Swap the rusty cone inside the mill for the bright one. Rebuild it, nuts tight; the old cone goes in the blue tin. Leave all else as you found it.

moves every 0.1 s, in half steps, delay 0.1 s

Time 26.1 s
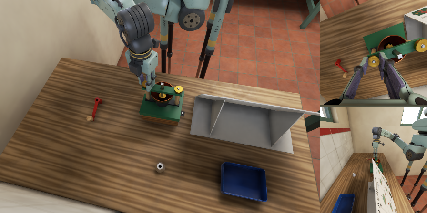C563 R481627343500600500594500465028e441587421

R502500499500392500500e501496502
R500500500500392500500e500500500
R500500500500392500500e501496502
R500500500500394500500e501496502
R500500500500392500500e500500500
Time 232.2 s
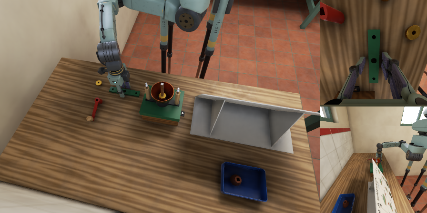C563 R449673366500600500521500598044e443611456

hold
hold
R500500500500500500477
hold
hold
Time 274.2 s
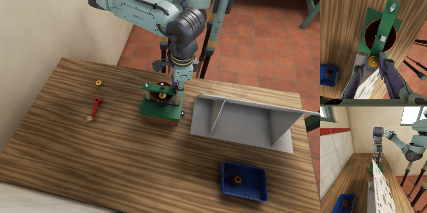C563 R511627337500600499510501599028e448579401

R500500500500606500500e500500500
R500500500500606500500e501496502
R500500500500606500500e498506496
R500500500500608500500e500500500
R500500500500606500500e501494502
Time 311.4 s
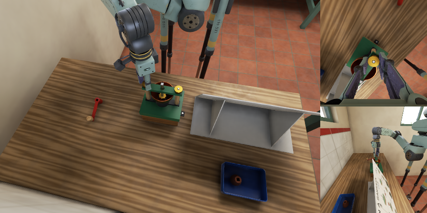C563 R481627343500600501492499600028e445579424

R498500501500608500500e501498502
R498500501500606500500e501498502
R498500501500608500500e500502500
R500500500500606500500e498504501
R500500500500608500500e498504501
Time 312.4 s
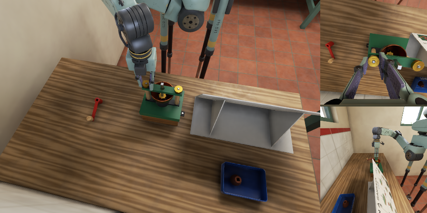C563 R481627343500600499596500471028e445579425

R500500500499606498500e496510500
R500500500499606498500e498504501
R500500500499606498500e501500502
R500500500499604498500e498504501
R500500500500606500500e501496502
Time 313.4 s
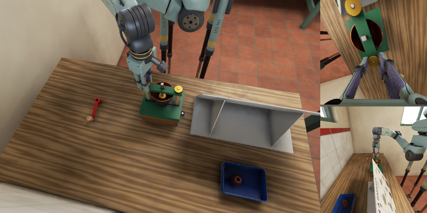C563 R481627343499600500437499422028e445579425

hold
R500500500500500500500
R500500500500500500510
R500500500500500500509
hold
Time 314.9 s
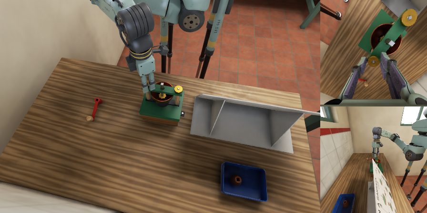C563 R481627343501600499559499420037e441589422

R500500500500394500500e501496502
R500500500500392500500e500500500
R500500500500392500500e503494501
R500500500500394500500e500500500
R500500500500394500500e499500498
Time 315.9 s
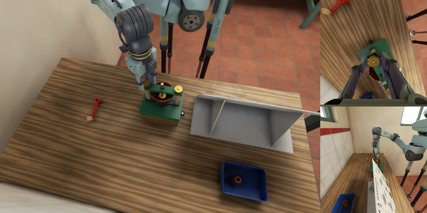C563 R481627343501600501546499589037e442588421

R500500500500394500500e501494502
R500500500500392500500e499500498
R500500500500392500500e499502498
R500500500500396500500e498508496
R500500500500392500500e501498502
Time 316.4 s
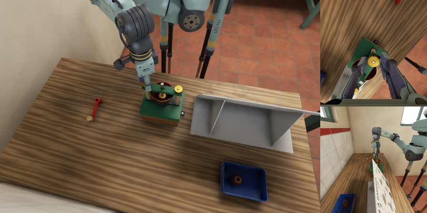C563 R481627343500600501449499586037e442588420

R500500500500392500500e499500503
R500500500500392500500e499498503
R500500500500392500500e497508499
R500500500500394500500e498504501
R500500500500402500500e496514495
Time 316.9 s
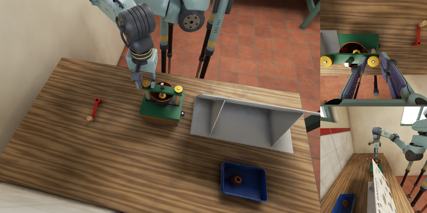C563 R481627343499600500400499501037e441589420

R500500500500440500500
hold
R500500500500498500500
R500500500500500500482
hold
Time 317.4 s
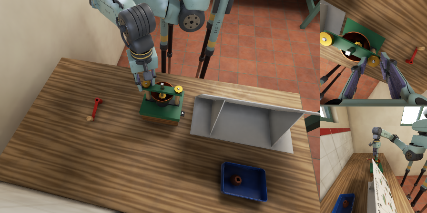C563 R481627343499600500403499474037e441591419

hold
hold
hold
hold
R500500500500508500500
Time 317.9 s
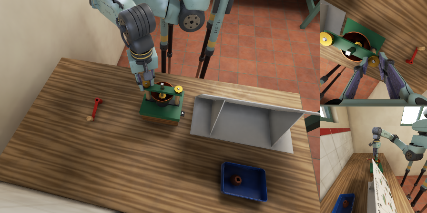C563 R481627343499600500403499474028e441591419

R500500500500546500500e507474512
R500500500500586500500
R500500500500602500500e517450521
R500500500500608500500
R498500501500606500500
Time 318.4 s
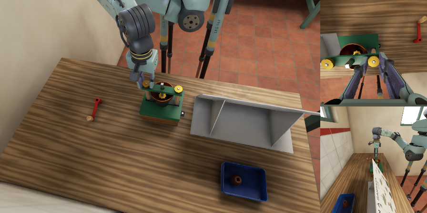C563 R481627343499600501411499546028e444581423

R498500501500608500500e507486506
R498500501500606500500e497506499
R500500500500608500500e497508497
R500500500500606500500e501496502
R500500500500606500500e498502501
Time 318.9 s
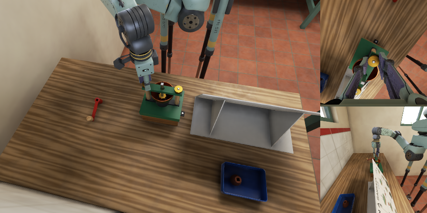C563 R481627343500600501493499600028e445579424

R498500501500606500500e501500502
R498500501500604500500e502498504
R500500500500604500500e499502503
R500500500500606500500e498504501
R500500500500606500500e498504501
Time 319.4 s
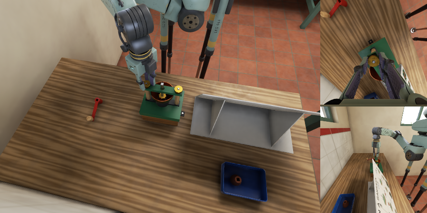C563 R481627343501600500586499551028e445580425

R500500500500606500500e498504501
R500500500500608500500e502496504
R500500500500608500500e499500503
R500500500500606500500e501498502
R500500500500608500500e501498502
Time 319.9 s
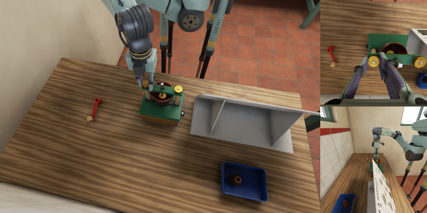C563 R481627343500600499593499463028e445580425

R500500500500608500500e497506499
R500500500500604500500e498502501
R500500500500606500500e500500500
R500500500500608500500e500500500
R500500500500608500500e503492503
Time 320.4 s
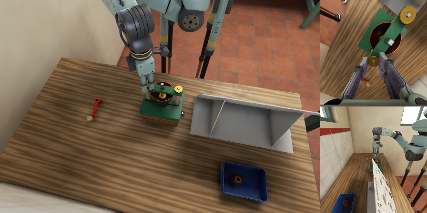C563 R481627343500600499518499402028e445580425

R500500500500608500500e500500500
R500500500500606500500e500498500
R500500500500598500500e500500500
R500500500500562500500
R500498500500522500500
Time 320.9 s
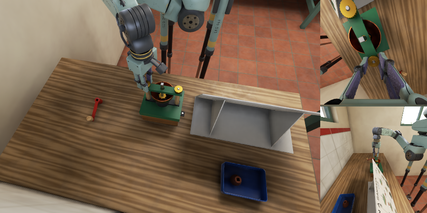C563 R481627343499600500436499424028e445579425

hold
hold
R500498500500500500510
R500498500500500500509
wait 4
R500500500
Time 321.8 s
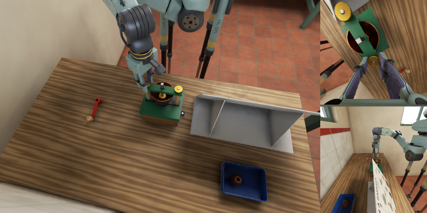C563 R481627343499600500434499425034e445579425

hold
R500502500500492500500
R500500500500456500500
R500500500500418500500
R500502500500402500500
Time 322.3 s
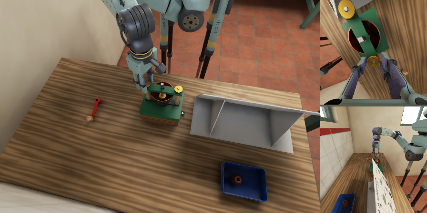C563 R481627343499600500453499412037e443584423

R500500500500398500500e489530489
R500500500500398500500e497508497
R500500500500396500500e501496502
R500500500500398500500e501498502
R500500500500398500500e502496499
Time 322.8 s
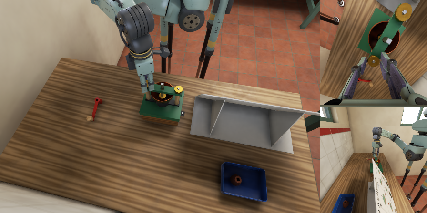C563 R481627343500600499547499412037e441588422

R500500500500398500500e498504496
R500500500500396500500e500502496
R500500500500396500500e502496499
R500500500500398500500e501500497
R500500500500396500500e503492501
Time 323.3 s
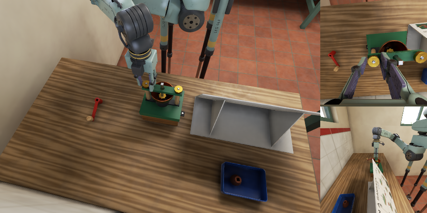C563 R481627343501600500599499490037e441588421

R500500500498396501500e498506496
R500500500498398501500e499502498
R500500500500398500500e501498497
R500500500500398500500e502496499
R500500500500398500500e503492501
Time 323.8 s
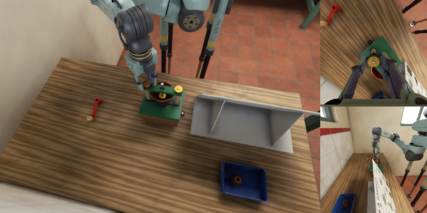C563 R481627343501600500564499577037e441588421

R500500500500396500500e500500496
R500500500500398500500e498504496
R500500500500398500500e499502498
R500500500500404500500e502490506
R500500500500442500500e505484507
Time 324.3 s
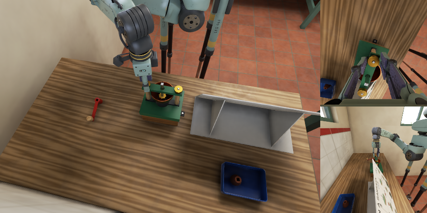C563 R481627343500600501464499593037e442587421

hold
hold
R500500500500500500482
hold
hold
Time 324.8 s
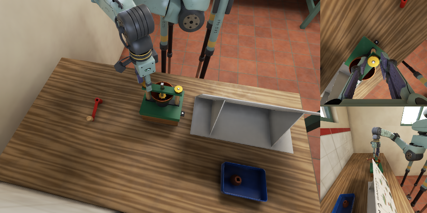C563 R481627343500600501456499590036e442586421

hold
hold
hold
hold
hold
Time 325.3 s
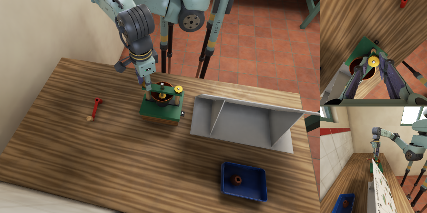C563 R481627343500600501456499590028e442586421

R501500502500506500500
R501500502500542500500
R501500502500578500500e514462518
R501500502500594500500
R501500502500600500500e509478511
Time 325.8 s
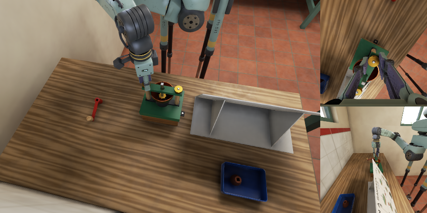C563 R481627343500600501493499600028e444580424

R501500502500598500500e504492505
R500500500500598500500e501500502
R500500500500598500500e497506499
R500500500500598500500e500500500
R500500500500596500500e497506499
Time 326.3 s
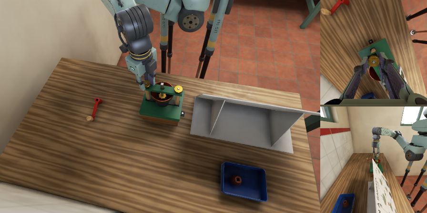C563 R481627343501600500577499564028e445580425

R500500500500596500500e498504501
R500500500500600500500e500502500
R500500500500594500500
R500500500500576500500e500500500
R500500500500556500500e496508495
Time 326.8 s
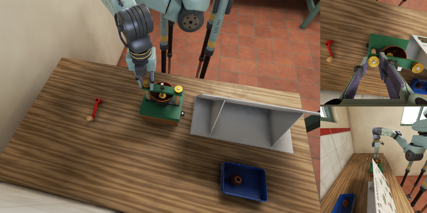C563 R481627343501600499598499480028e445580425

R500500500500548500500
R500500500500546500500e500500500
R500500500500546500500e496512495
R500500500500546500500
R500500500500544500500
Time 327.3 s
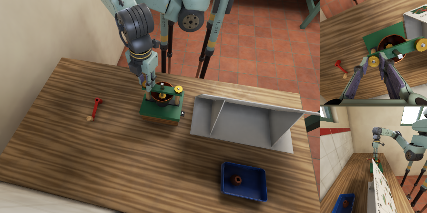C563 R481627343500600499579499439028e444580425

R500500500500544500500e503494501
R500500500500546500500e496510495
R500500500500544500500
R500500500500536500500
R500500500500500500500
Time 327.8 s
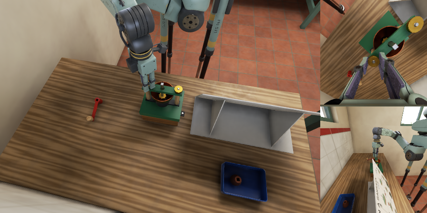C563 R481627343500600499549499413028e445580425

hold
hold
hold
hold
R500500500500498500517
hold
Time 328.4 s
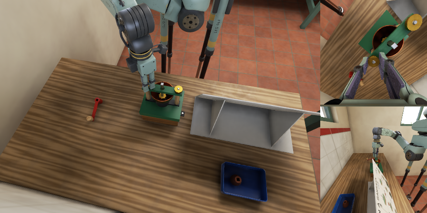C563 R481627343500600499551499414028e444581425

hold
hold
hold
hold
R500484500
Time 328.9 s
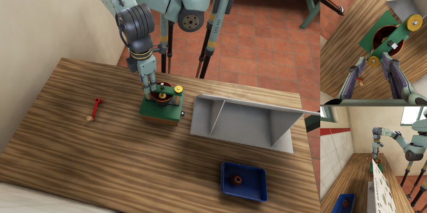C563 R481627343500600499552499415045e444581425

R498468501500498500500
R486460502501490497500
R467460503504480494495
R438480506508472492500e492520506
R413504510508468492500e487534510
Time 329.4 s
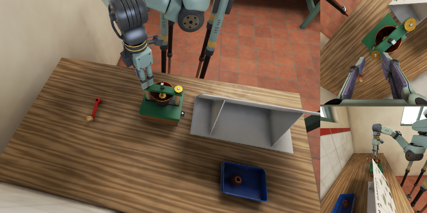C563 R476618344503600501561499421043e444582425

R403526512508470492500e490526517
R399540512510470492500e495514515
R401548513508470494500e498506512
R405552511509470496500e500504504
R407556511509470496500e494518496
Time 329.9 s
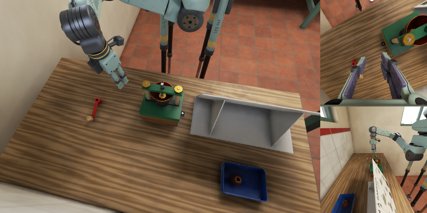C563 R450627347510599511581499441040e442587428

R411562511509470496500e494518490
R413568510510470498500e496510486
R421570509508470499500e494518481
R433572506508470499500e495516478
R446572505509474501500e499506477
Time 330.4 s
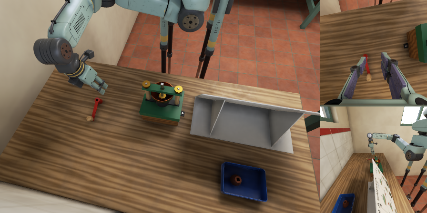C563 R427645350510597523594498467040e440592423

R467562503507478501500e499508481
R484550502504484500500
R496534500
R500520500
hold
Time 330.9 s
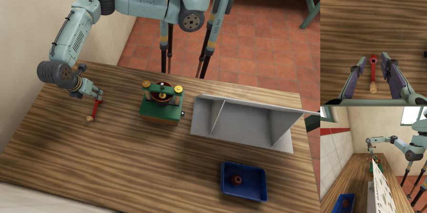C563 R420659351507596529598499480040e440595420

R500504500
hold
R500500500
R500500500
R500508500501500502500
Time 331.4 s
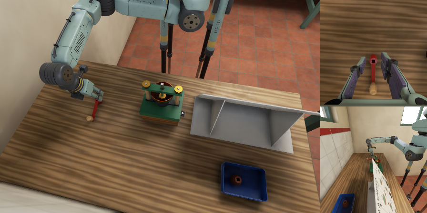C563 R420660351506596529598499480040e439596421

R499520498501502502500
R499530498
R500534500
R500536500
R498534501e498512501
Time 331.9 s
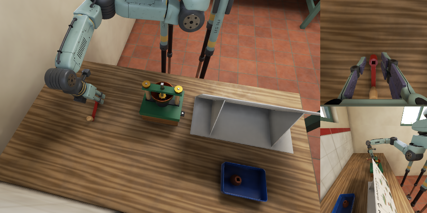C563 R420668351506596529598500480040e439600420

R500526500e499504498
R500516500e499504498
R500508500
hold
R500500500500500500476
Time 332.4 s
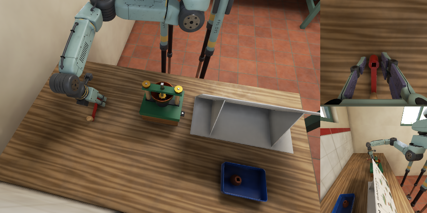C563 R420672351506596529598500480040e438601420

hold
hold
hold
hold
hold
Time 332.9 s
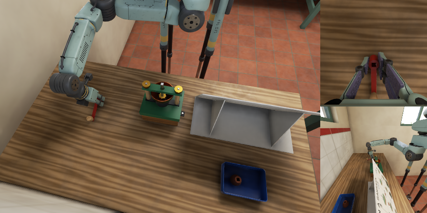C563 R420672351506596529598500480022e438601420

R500498500
R500494500
R500488500
R500488500
R500490500
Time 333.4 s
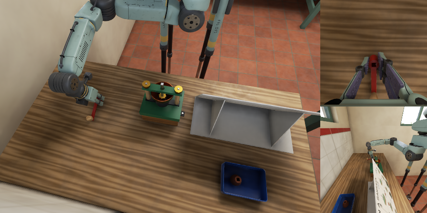C563 R420670351506596529598500480022e439600420

R500494500
hold
hold
R504486498498500501500
R508470499496500502500
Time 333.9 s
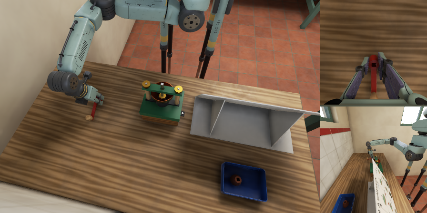C563 R421667350506596528598500479022e439600420

R524448496494500502500
R541430494492500501500e508460518
R555424492492500501500e510456520
R566422492492500501500e513454516
R573426489494500500500
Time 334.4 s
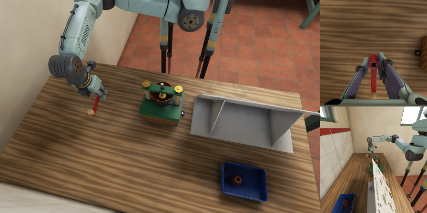C563 R433650349503598522598501480022e441589425

R573428489494502500500
R576432490493502499500
R578434489493500499500
R580436488494500500500e506484493
R583438487494500500500e504488490
